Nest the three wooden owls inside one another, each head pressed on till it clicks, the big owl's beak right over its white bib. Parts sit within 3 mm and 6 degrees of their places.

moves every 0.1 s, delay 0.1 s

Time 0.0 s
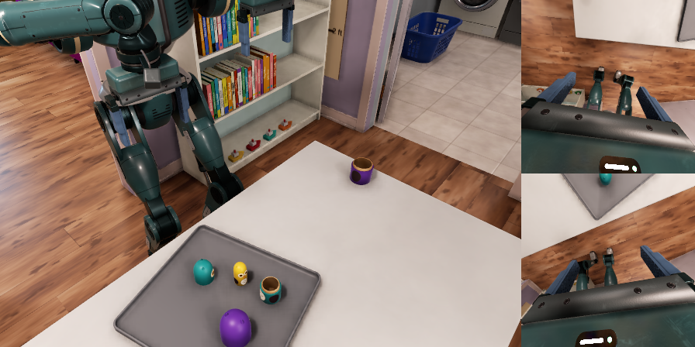C540 R455599402501600500422500437110e380554412 L507587468500600500423500437110e538546534

hold
B502500504
B506500514
B511500527
B517500540
B522500551
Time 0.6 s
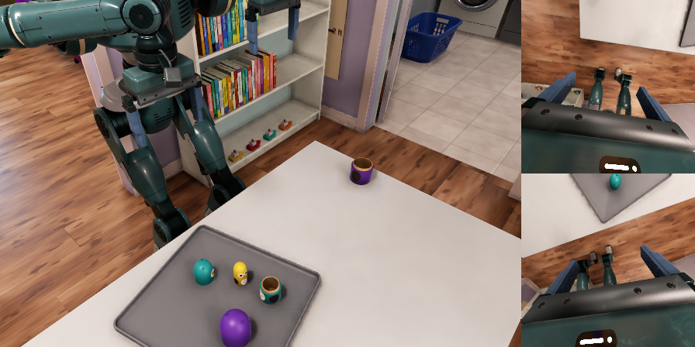C540 R467598401501600500427500432110e392554406 L514587471500600500428500431110e540546540

B525501560
B528501567
B530501571
B531502573
B531502573
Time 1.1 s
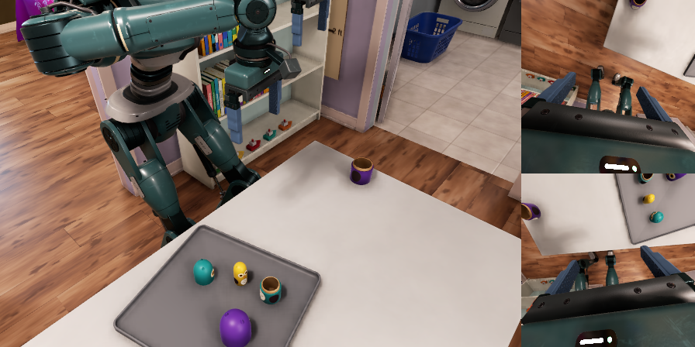C540 R511599407501600500447500415110e437554393 L538587487500600500448500415110e545546560

B529501570
B526501564
B523501556
B519500546
B514500534
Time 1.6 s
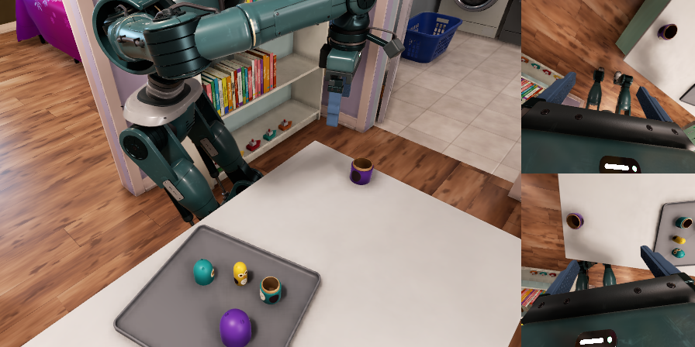C540 R545599421501600500467500406110e473554391 L554587505500600500467500405110e546546576

B509500521
B504500509
hold
hold
hold
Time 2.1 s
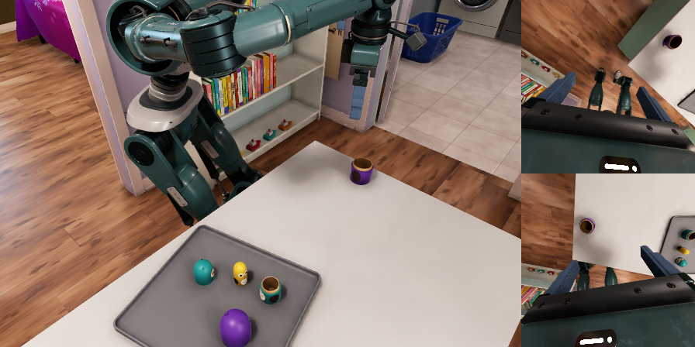C540 R553599426501600500472500404110e486554392 L557587510500600500473500404110e545546582

hold
R497502497500502500500
R492504492500504500460
R486508485500506500460
R480511478500509500460
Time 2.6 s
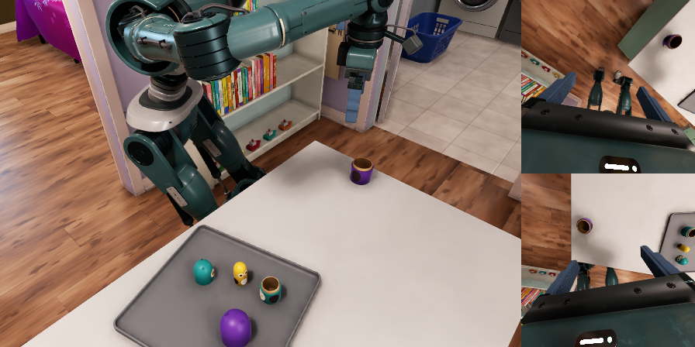C540 R550600424501600500468500405106e484555391 L557587510500600500473500404110e545546582

R473515471500513500460
R468517467500515500460
R466518465500516501465
R465518464500516501500
R465519463500516500500
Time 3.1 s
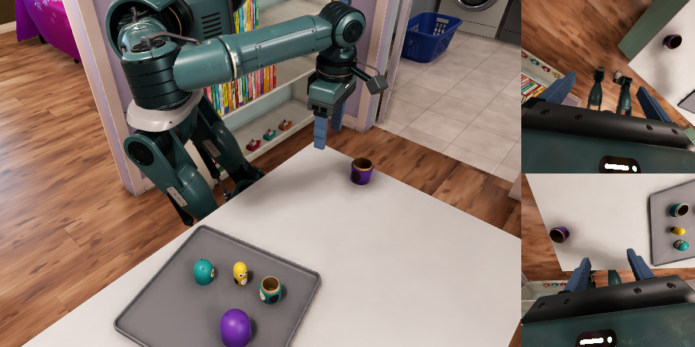C540 R534609406501600500444500417061e466561381 L557587510500600500473500404110e545546582

R465519464500516500500
R466518464500516501500
R466518464500516501500
R466519464500516500500
R466519464500517500500
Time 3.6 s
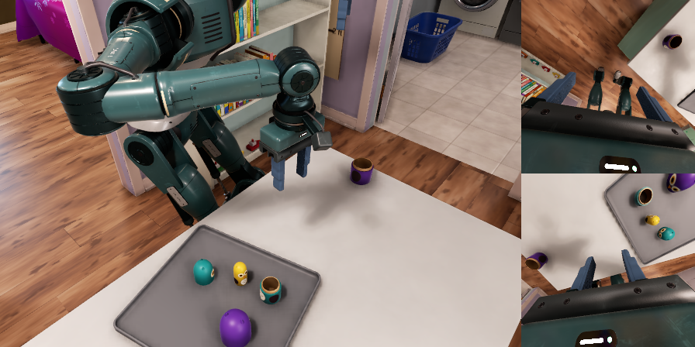C540 R513620384501600500420501441048e438570376 L557587510500600500473500404110e545546582

R466520465500517501500
R467521465500516501500
R471524469500515500500
R476526475499513500500
R483525482499511501500
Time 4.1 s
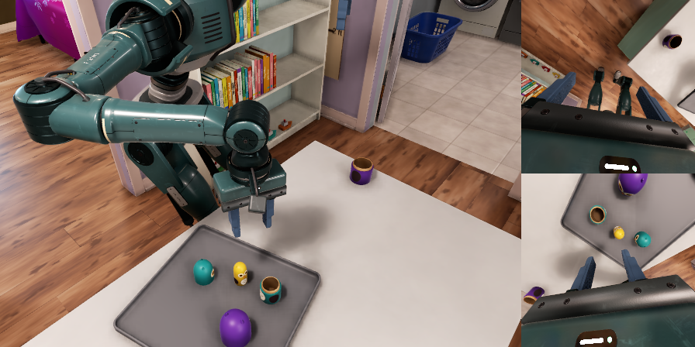C540 R496633366500600500406500467048e422574379 L557587510500600500473500404110e545546582

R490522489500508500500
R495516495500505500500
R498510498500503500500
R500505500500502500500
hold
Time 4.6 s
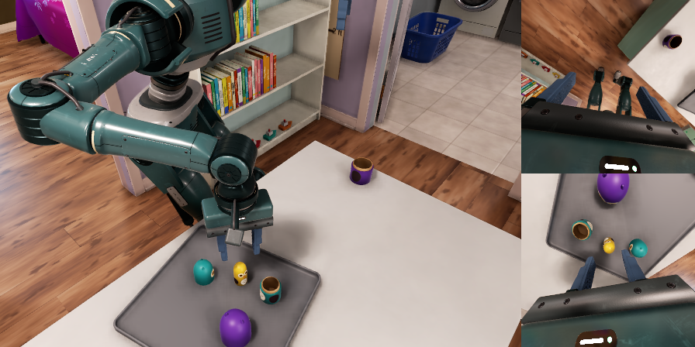C540 R494641363500600501403500476048e421574379 L557587510500600500473500404110e545546582

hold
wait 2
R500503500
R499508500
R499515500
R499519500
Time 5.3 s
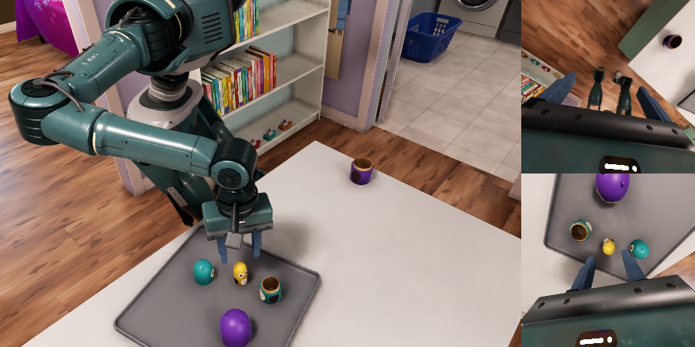C540 R493645363500600501403500476048e421574379 L557587510500600500473500404110e545546582

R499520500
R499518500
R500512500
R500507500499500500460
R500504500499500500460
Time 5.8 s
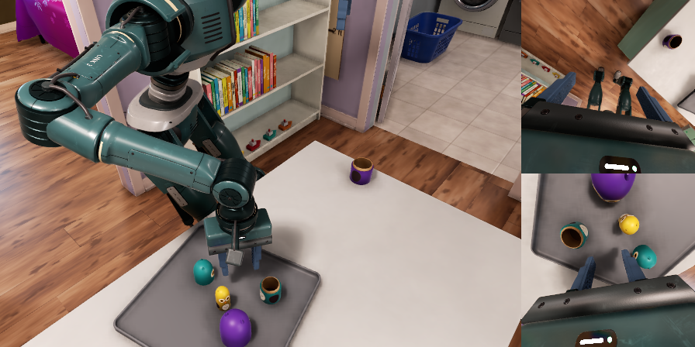C540 R493653363500600500403500476045e423575379 L557587510500600500473500404110e545546582

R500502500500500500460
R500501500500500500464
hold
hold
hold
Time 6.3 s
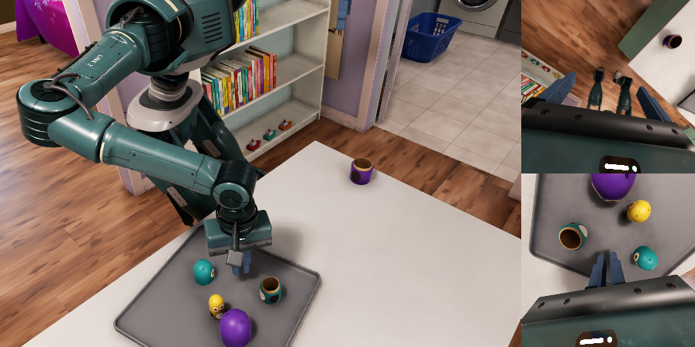C540 R493653363500600500403500476000e423575378 L557587510500600500473500404110e545546582

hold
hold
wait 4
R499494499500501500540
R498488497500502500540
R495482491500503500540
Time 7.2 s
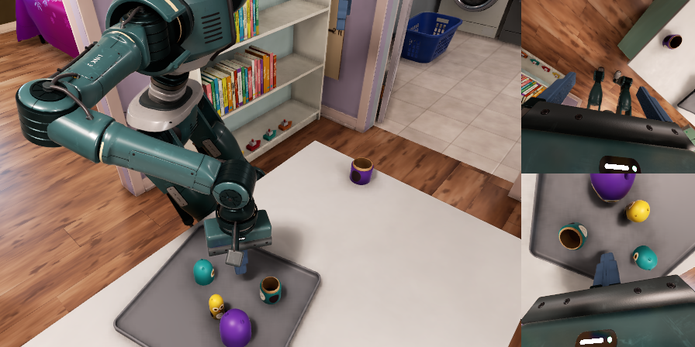C540 R493651363500600500403500477008e422575379 L557587510500600500473500404110e545546582

R491477484500504500536
R486476476500505500500
R483480471501506500500
R484487472501505500500
R487494477500504500500
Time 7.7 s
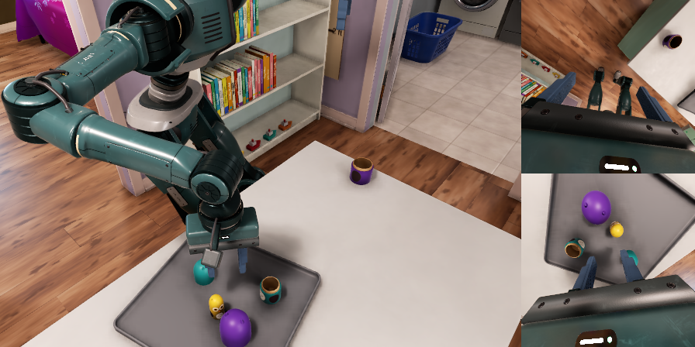C540 R486640351500600501401500486048e417574380 L557587510500600500473500404110e545546582

R492500486499503500500
R496505494
R498505498
hold
R500500500
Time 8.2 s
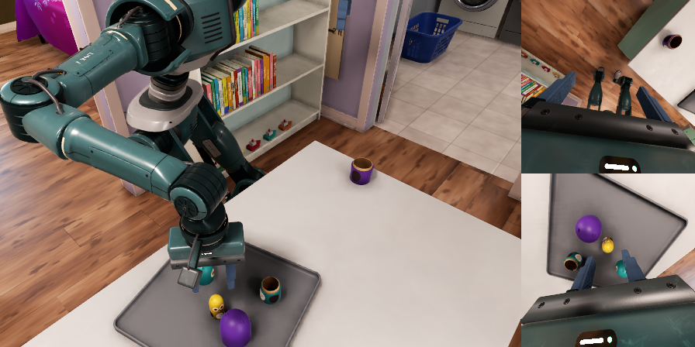C540 R483641346500600500401500490048e417574380 L557587510500600500473500404110e545546582

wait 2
R500503499
R500508499
R500515499
R501520499500501500500
R500520499
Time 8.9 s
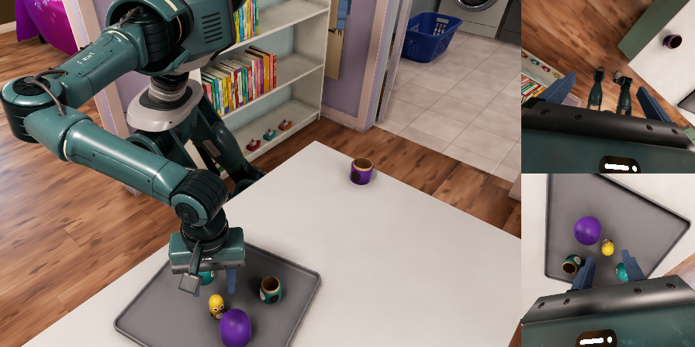C540 R483644345500600500401500490048e417574380 L557587510500600500473500404110e545546582

R500517500500500500500
R500512500
R500508500500500500460
R500504500500500500460
R500502500500500500460
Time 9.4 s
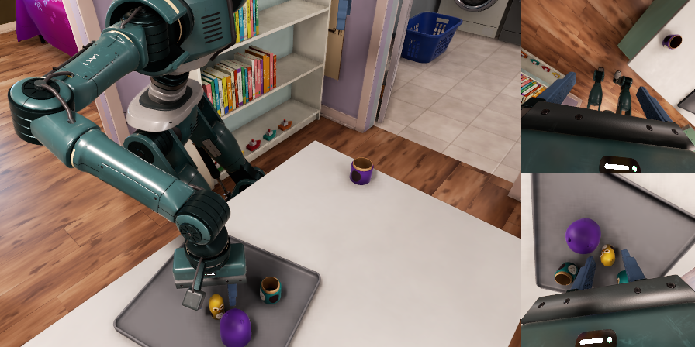C540 R483653345500600500400500490039e420574379 L557587510500600500473500404110e545546582

R500501500500500500465
R500500500
hold
hold
R500496500
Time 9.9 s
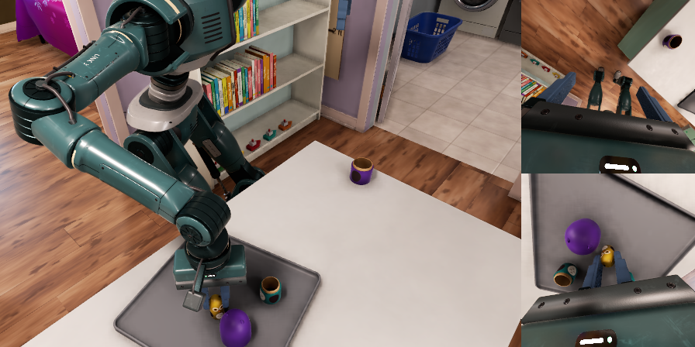C540 R483653345500600500400500490022e420574379 L557587510500600500473500404110e545546582

R500490500
R501481501500501500500
R503473501
R510465503500502500500
R517462506
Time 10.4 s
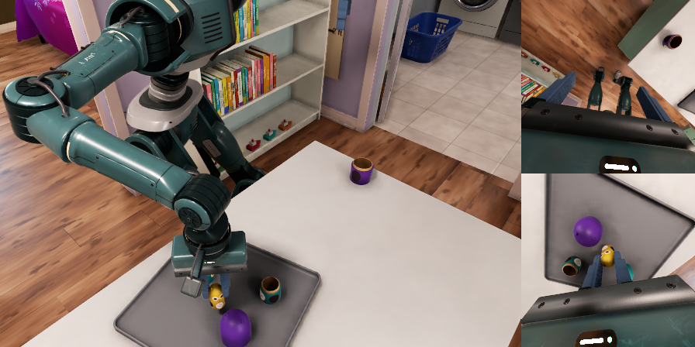C540 R484643345500600500400500491022e418574380 L557587510500600500473500404110e545546582

R529470511500502500500
R538483515500502500500
R539496515500502500500
R534506513500502500500
R524513509
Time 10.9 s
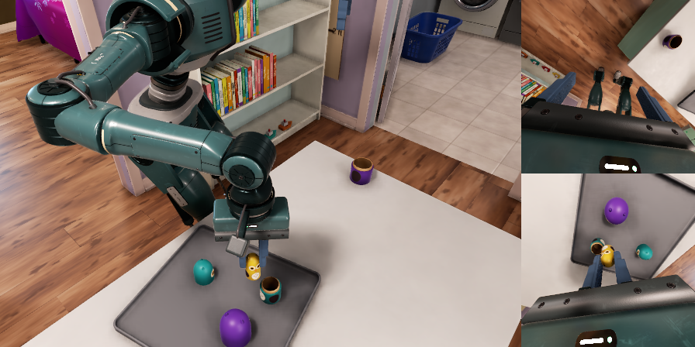C540 R503633353500600500400500496022e432574377 L557587510500600500473500404110e545546582

R515516506500501500500
R507513503e507498499
R503508501
R500504500
R499502500
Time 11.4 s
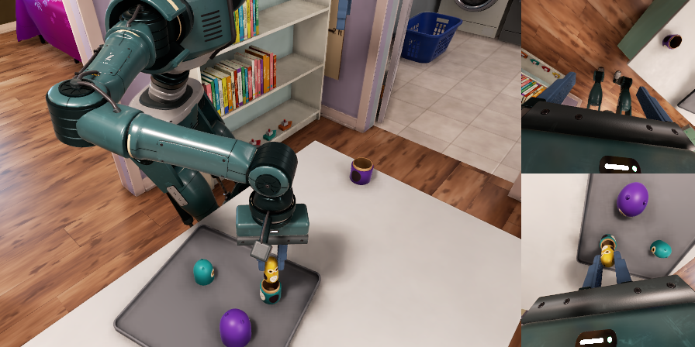C540 R507639355500600500400500497022e436574376 L557587510500600500473500404110e545545582

hold
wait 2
R500505500
R500511500
R500516500
R500519500
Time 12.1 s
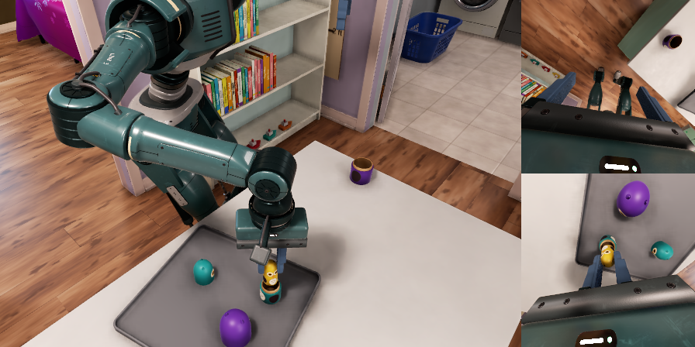C540 R507643355500600500400500497022e436574376 L557587510500600500473500404110e545545582

R500520500
R500517499
R500512500
R500507500500500500516
R500503500
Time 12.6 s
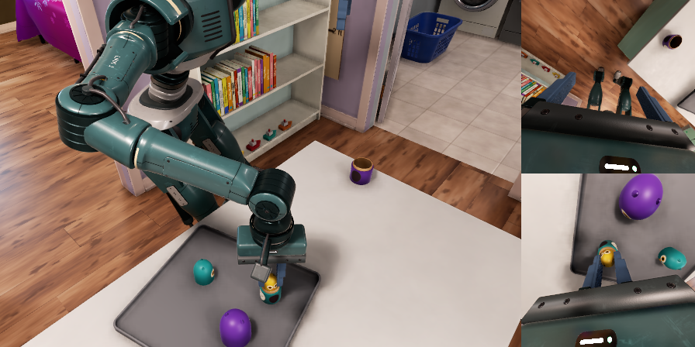C540 R507651355500600500400500497022e438576376 L557587510500600500473500404110e545545582

R500501500
hold
hold
hold
R500496500
R499491500500500500524
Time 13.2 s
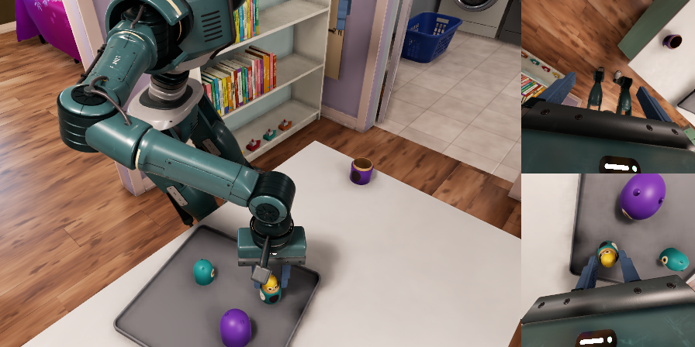C540 R507652355500600500400500497038e438576376 L557587510500600500473500404110e545545582

R496484501500501500500
R490479504
R477481508500502500500
R465487512500502500500e460498507
R458493514500502500500e455500510
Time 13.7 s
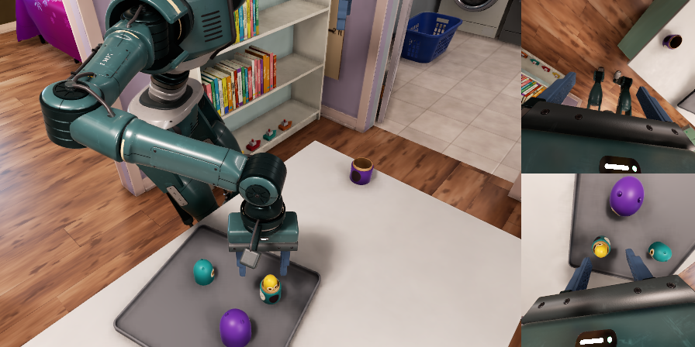C540 R500643357500600500400500499062e426574378 L558587510500600500473500404110e545546582

R457498515500502500500e456502513 Le500502499
R461501514501502500500e462502515
R467504512501502500500
R474508509
R481509507500501500500
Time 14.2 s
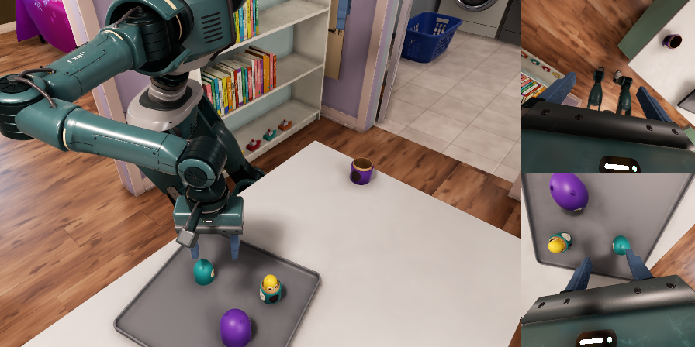C540 R479643364500600500400500503062e406574385 L557587510500600500473500404110e545546582

R489508504
R496507501500501501500
R499504500
hold
R500500500
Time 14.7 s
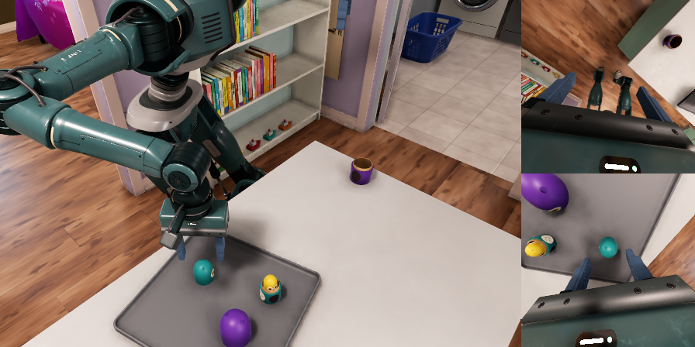C540 R475646366500600500400500504062e404574386 L557587510500600500473500404110e545546582

hold
hold
R500504500
R499508499
R499514499
R500519500
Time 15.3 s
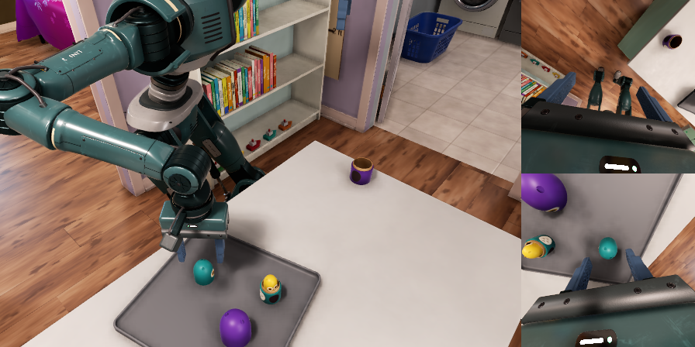C540 R475649365500600500400500504062e405574386 L557587510500600500473500404110e545546582

R500520500
R500517500
R500512500
R500507500500500499460
R500504500500500500460
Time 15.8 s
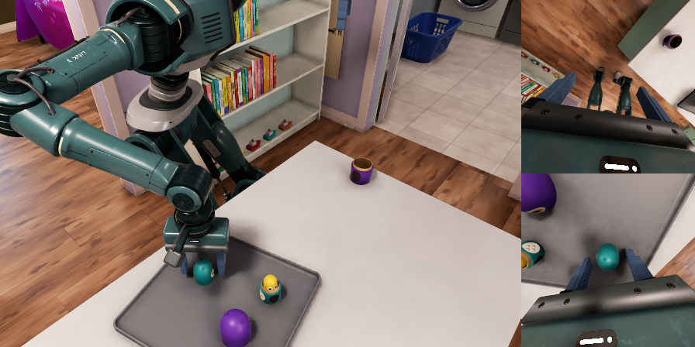C540 R475658365500600500400500504062e407574384 L557587510500600500473500404110e545546582

R500502500500500500460
R500500500500500500460
R500500500500500500461
R500500500
hold
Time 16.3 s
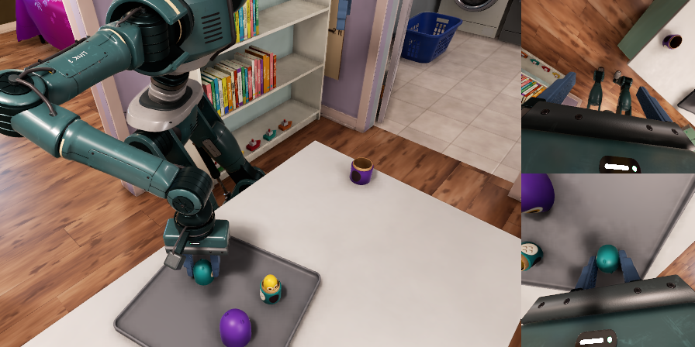C540 R475659365500600500400500504038e408574384 L557587510500600500473500404110e545546582

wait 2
R500496499
R501491499
R507484498500501500500
R514479496
R524477492500502500500
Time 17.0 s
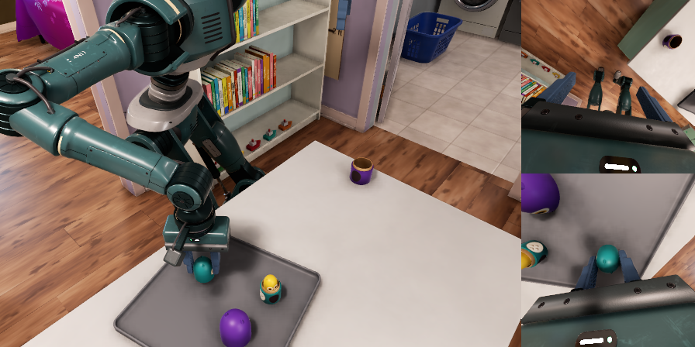C540 R477653365500600500400500505038e408574384 L557587510500600500473500404110e545546582

R533476488500502500500
R539478487500502500500
R540481487500502500500
R538485488500502500500
R534489489
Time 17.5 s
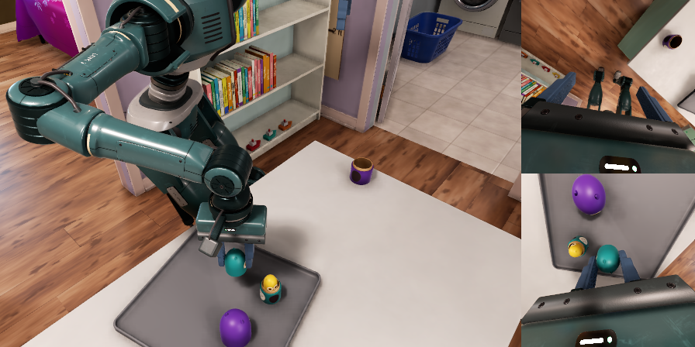C540 R496641358500600501400500509038e426574378 L557587510500600500473500404110e545546582

R527494491500501500500
R520499493500502500500
R512504495
R505506498e505498499
R501504499e501498499
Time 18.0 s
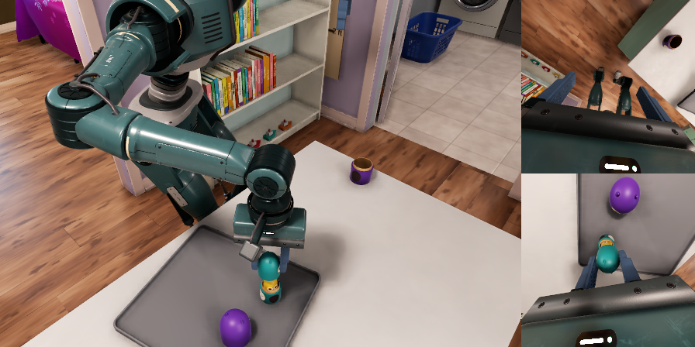C540 R507640355500600501401500511038e436574376 L557587510500600500473500404110e545546582

R500501500499500499500e500499499
Re499500499
R500500500500500500500
hold
hold
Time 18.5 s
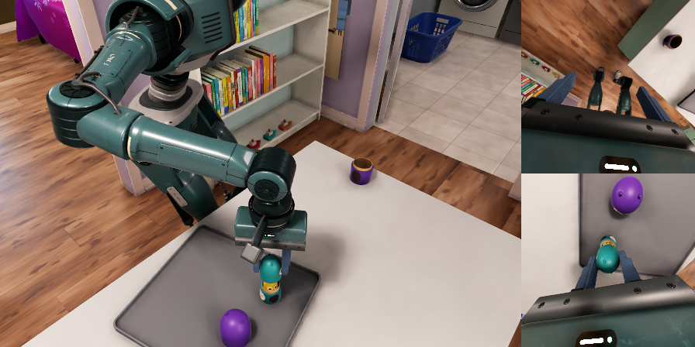C540 R507641354500600500401500511038e436574376 L557587510500600500473500404110e545546582

hold
R500505500
R500510500
R500515500
R500516500
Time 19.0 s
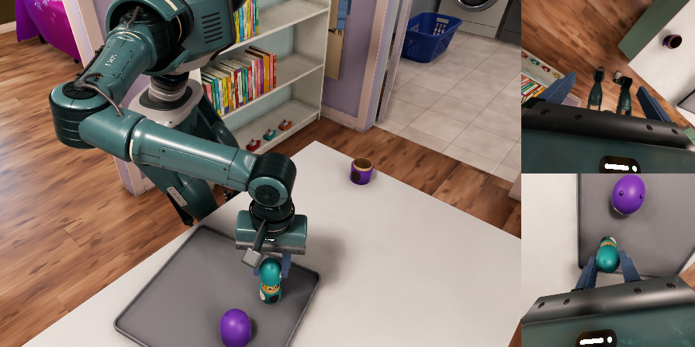C540 R508645354500600500401500511038e437575376 L557587510500600500473500404110e545546582

R500515500
R500512500
R500511500
R500513500
R500514500
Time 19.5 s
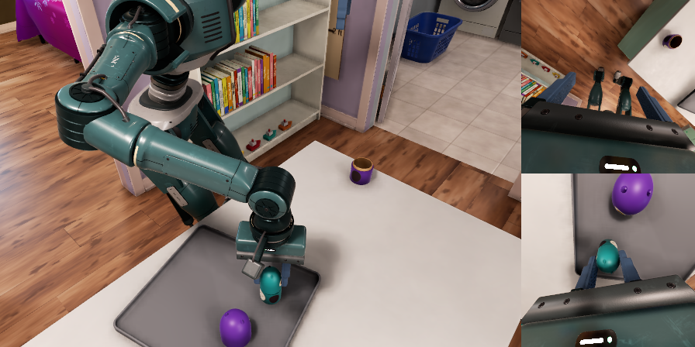C540 R507650355500600500401500511038e438575376 L557587510500600500473500404110e545546582

R500515499
R499516499
R499514499
R499506499
R499497500
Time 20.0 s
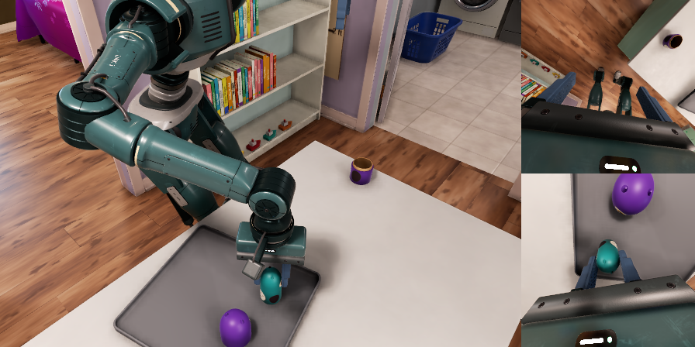C540 R508650355500600500401500511038e438576376 L557587510500600500473500404110e545546582

R500493500
R500491500
R500494500
hold
hold
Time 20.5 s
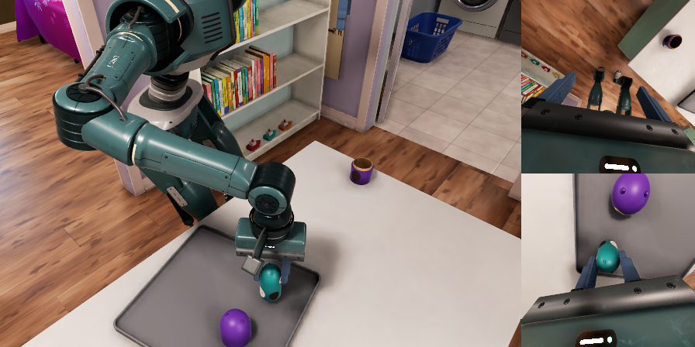C540 R507648354500600500401500511038e437575376 L557587510500600500473500404110e545546582

hold
hold
R501495502
R503490504
R509486512
R516485522
